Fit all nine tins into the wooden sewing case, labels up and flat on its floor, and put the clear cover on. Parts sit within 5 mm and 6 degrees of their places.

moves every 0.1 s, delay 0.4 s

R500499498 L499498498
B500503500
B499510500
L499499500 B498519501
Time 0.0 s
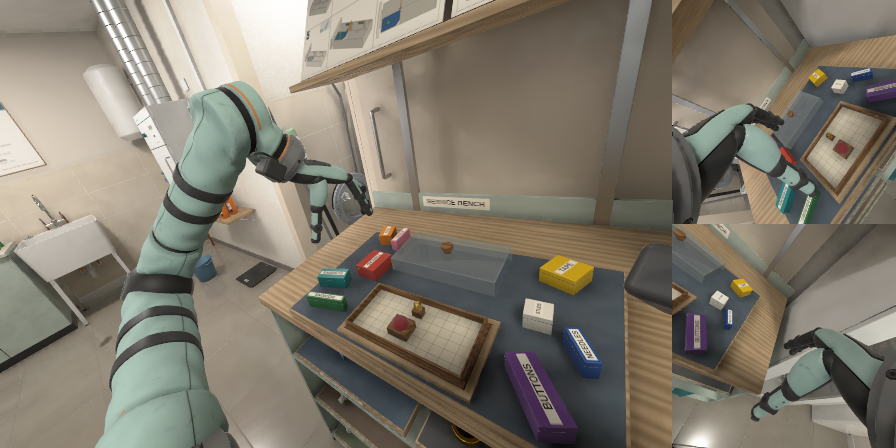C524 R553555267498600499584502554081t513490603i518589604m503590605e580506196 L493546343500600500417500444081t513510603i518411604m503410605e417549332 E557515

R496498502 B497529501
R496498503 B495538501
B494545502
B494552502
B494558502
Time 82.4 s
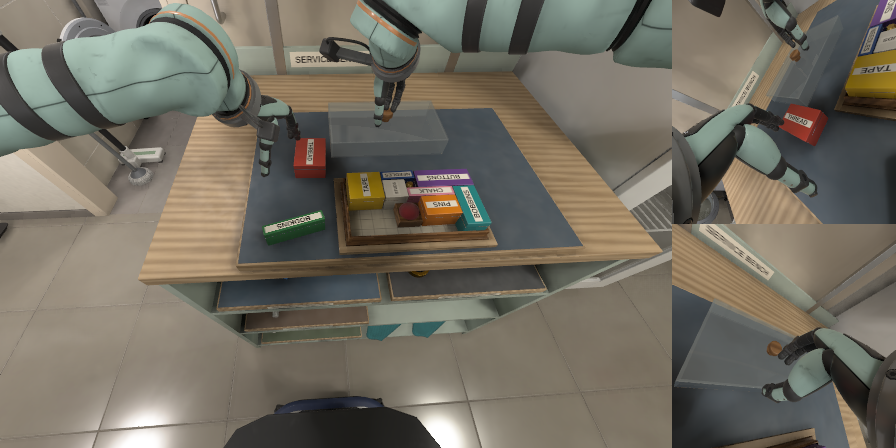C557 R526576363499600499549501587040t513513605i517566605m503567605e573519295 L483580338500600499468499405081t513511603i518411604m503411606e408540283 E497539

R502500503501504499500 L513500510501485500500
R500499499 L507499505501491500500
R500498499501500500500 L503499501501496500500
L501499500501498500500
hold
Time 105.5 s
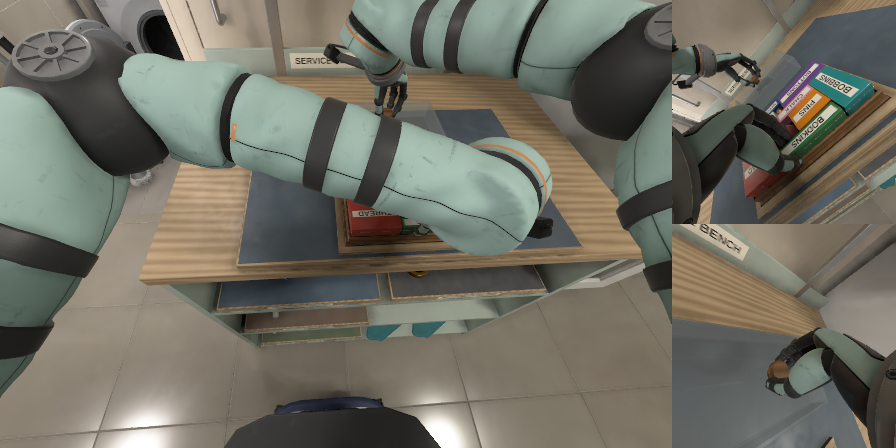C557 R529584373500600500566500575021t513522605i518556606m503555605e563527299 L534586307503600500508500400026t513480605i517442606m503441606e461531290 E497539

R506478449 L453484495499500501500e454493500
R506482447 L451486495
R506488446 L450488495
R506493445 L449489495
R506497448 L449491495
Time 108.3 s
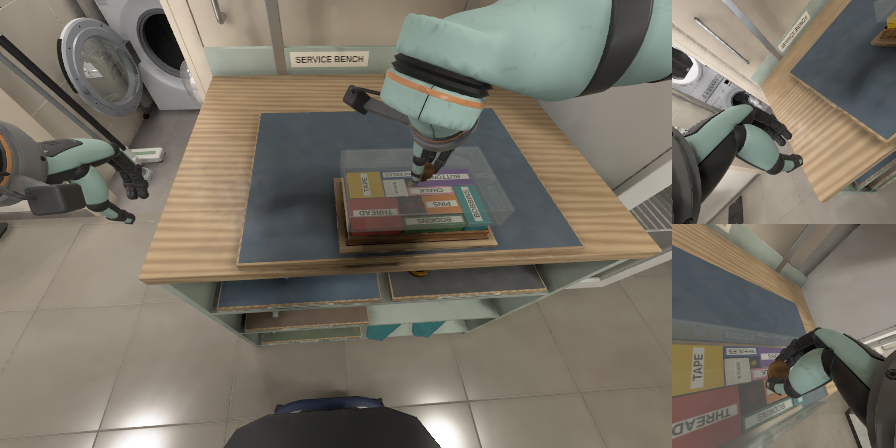C557 R536573320500600500566500575021t513522605i518556606m503555605e590506284 L441569299500600500507500400025t513479605i517442605m503442605e377526239 E497539

R502498498501500499500t501512497i499490497m501496499
R502500497502500498500
R501504498502500499500
R501506499
R501506499
R501505499
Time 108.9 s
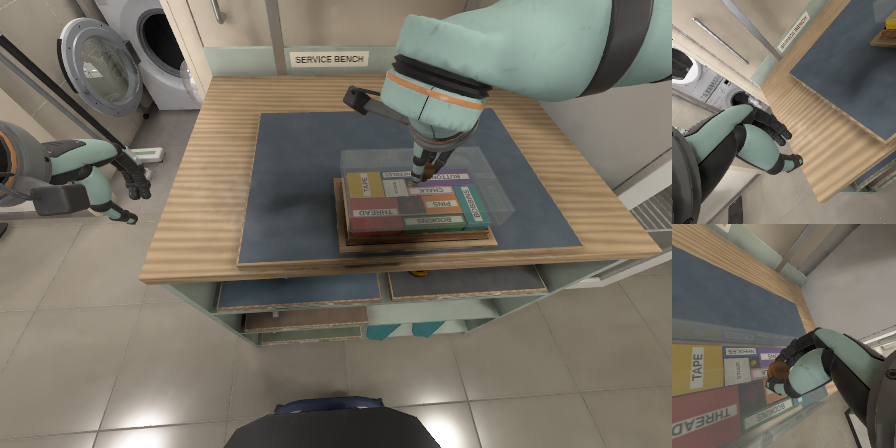C557 R537573320501600501566499575021t513522605i518556606m503555605e589505284 L441569299500600500507500400025t513479605i517442605m503442605e377526240 E497539

hold
R500499498
hold
hold
hold
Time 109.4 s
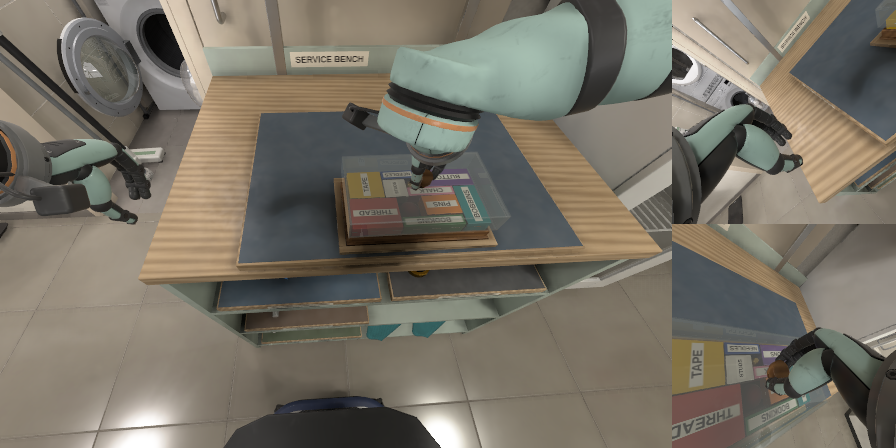C557 R537577320502600502566497575021t513522605i517556606m504555605e589507285 L441569299500600500507500400025t513479605i517442605m503442605e377526240 E497539

R500498499500501500500
R500499499
R500501499
R501503499
R501504499
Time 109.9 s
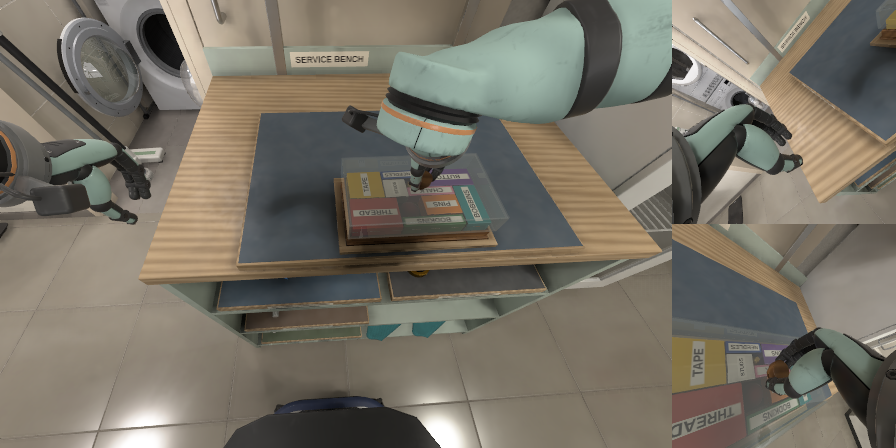C557 R537577320502600502567497574021t513522605i517556606m504555605e588507286 L441569299500600500507500400025t513479605i517442605m503442605e377526240 E497539

R501503499
R500503499
R500504499
R501504499
R501503499
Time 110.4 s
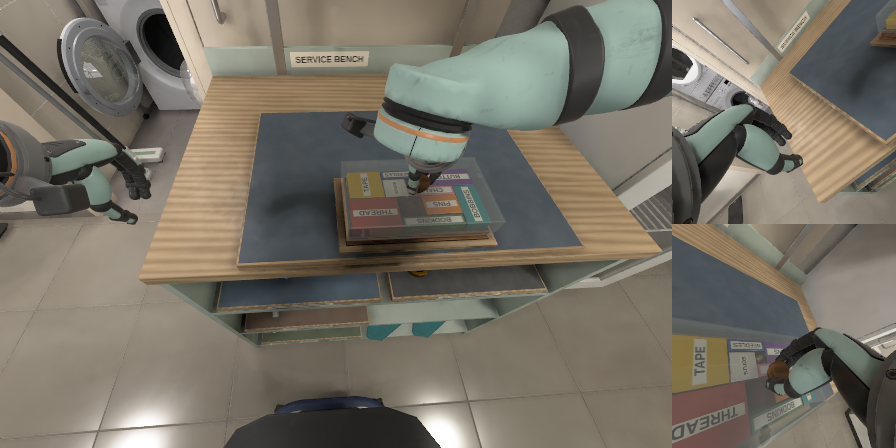C557 R537579320502600502567497574021t513522605i517556606m504555605e588508287 L441569299500600500507500400025t513479605i517442605m503442605e377526240 E497539

R501503499
R500502499
hold
hold
R501501499500500499500t501510498i500492498m500497499
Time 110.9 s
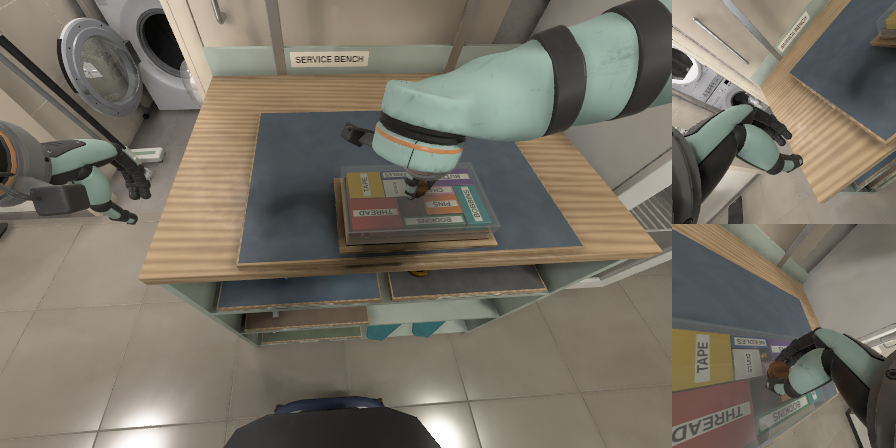C557 R537582320502600502567497574021t513522605i517556606m504555605e587510288 L441569299500600500507500400025t513479605i517442605m503442605e377526240 E497539

R501502499t501504499i500496499m500499499
Rt500499500i500501500m500501500
Rm500501500
Rt500499500i500502500m500502500
Rt500498500i500503500m500503500
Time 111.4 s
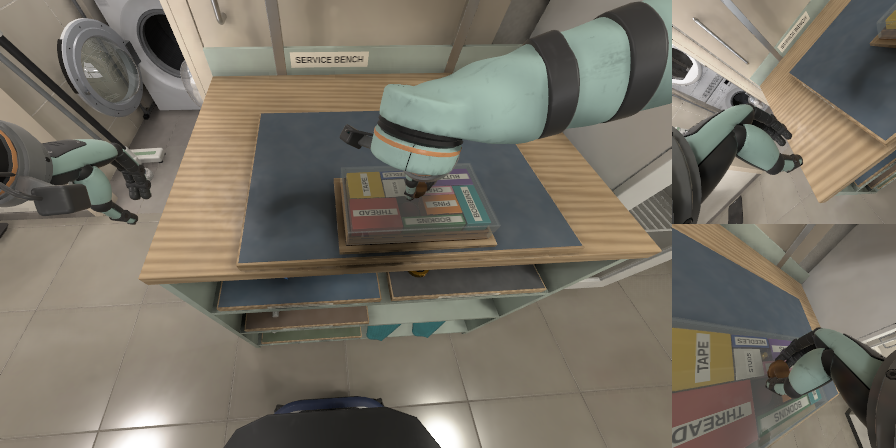C556 R537583320503600502567497574022t513521605i518556606m503556605e587510288 L441569299500600500507500400025t513479605i517442605m503442605e377526240 E497539

R501493498t500495500i500505500m500505500
R501487499t500490500i500508500m500508500
R504480501t500493500i500506500
R510477504t500497500
R520477510500500501500
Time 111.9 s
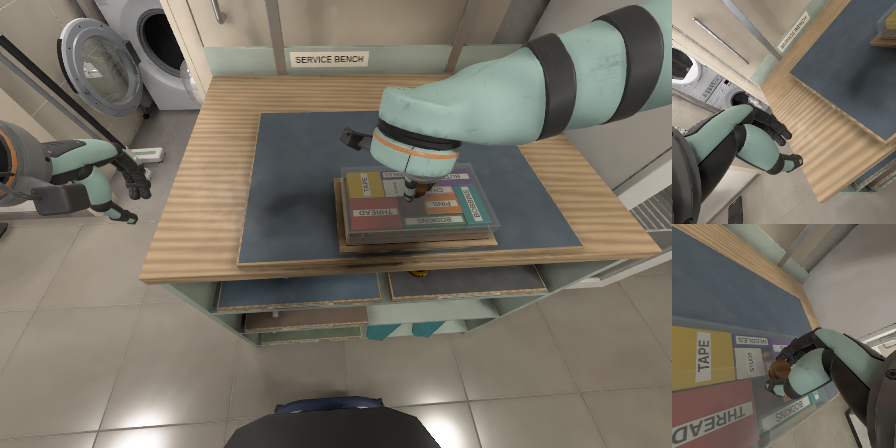C557 R537582320503600502567497574029t513519605i518560606m503559605e587510288 L441569299500600500507500400025t513479605i517442605m503442605e377526240 E497539

R529480515
R536483518 L501498499
R540486521499500500500
R541488522
R540490521500500500500
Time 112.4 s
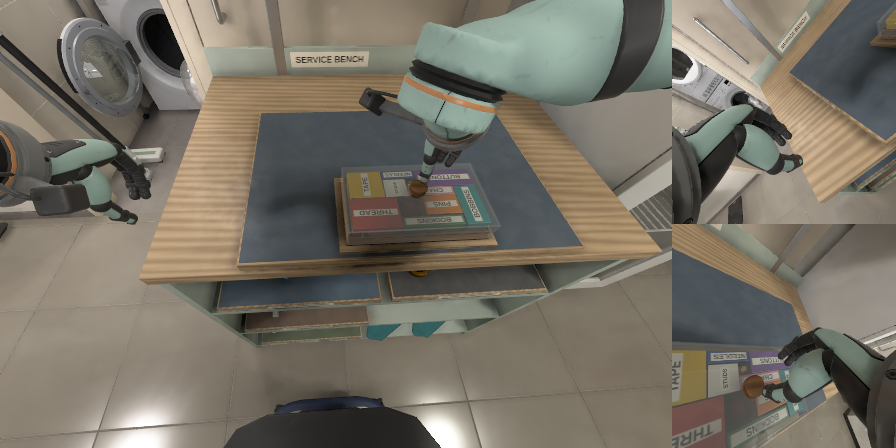C557 R545571325502600502567498574041t513513605i518566606m503566605e595506281 L441569299500600500507500400025t513479605i517442605m503442605e377526240 E497539

R536492519
R532494516500500500500
R523495511
R513496506
R505498502
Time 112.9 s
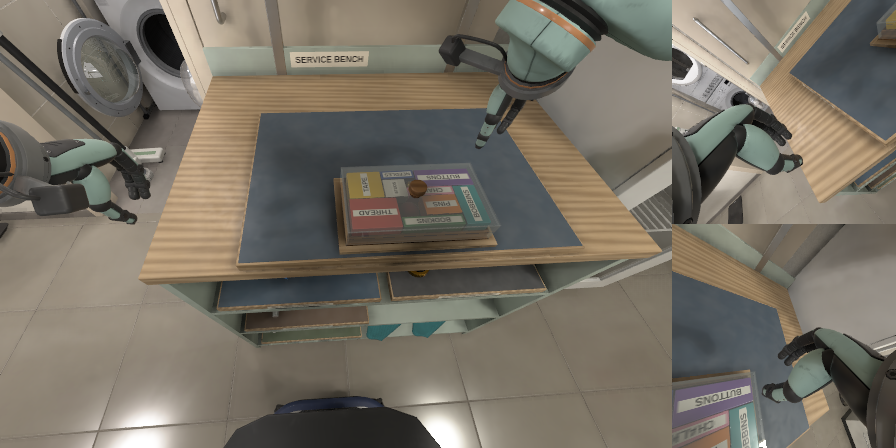C557 R566566337501600500567499575041t513513605i518566606m503566605e608508273 L441569299500600500507500400025t513479605i517442605m503442605e376526240 E497539

hold
R500498499
hold
hold
hold
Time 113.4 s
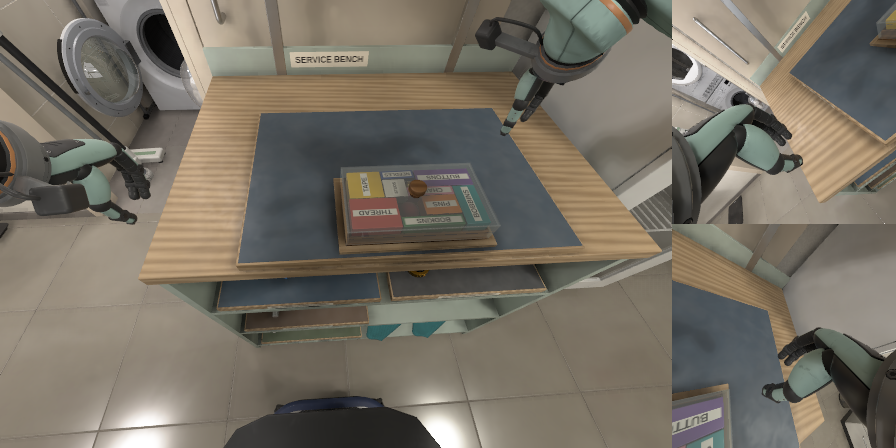C557 R572565341501600500567499575041t513513605i518566606m503566605e611510271 L441569299500600500507500400025t513479605i517442605m503442605e377526240 E497539

hold
R499499499
hold
hold
hold
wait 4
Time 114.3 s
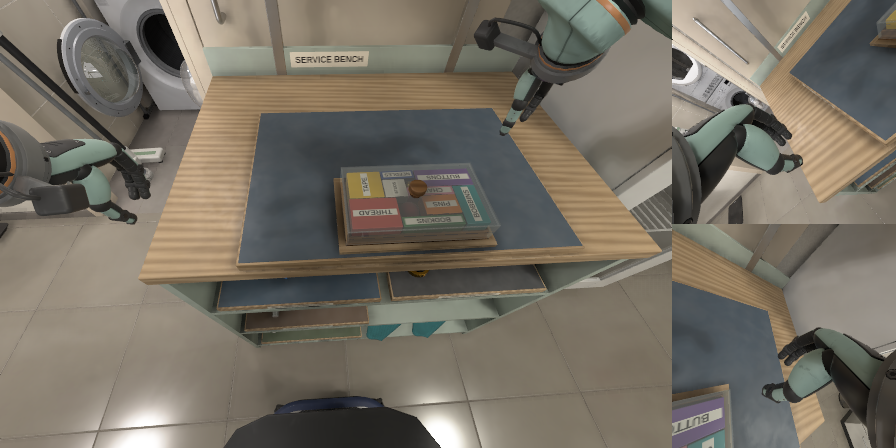C557 R572565341501600500567499574041t513513605i518566606m503566605e611510271 L441569299500600500507500400025t513479605i517442605m503442605e376526240 E497539

hold
hold
hold
hold
hold
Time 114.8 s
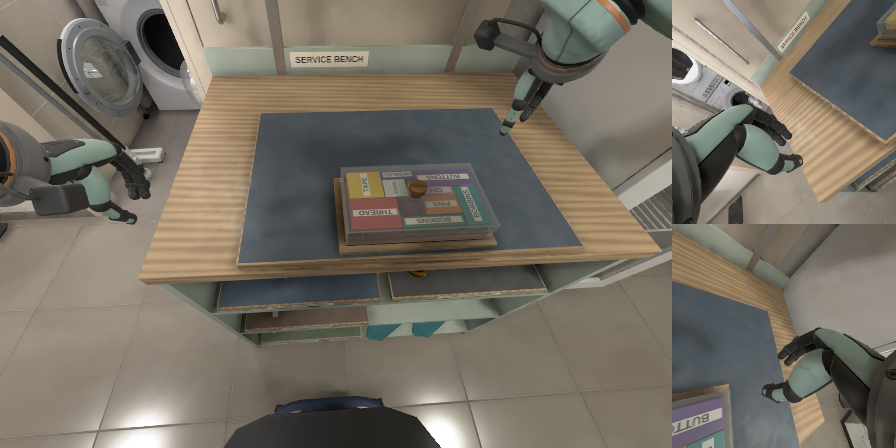C557 R572565341501600500567499574041t513513605i518566606m503566605e611510271 L441569299500600500507500400025t513479605i517442605m503442605e376526240 E497539

done
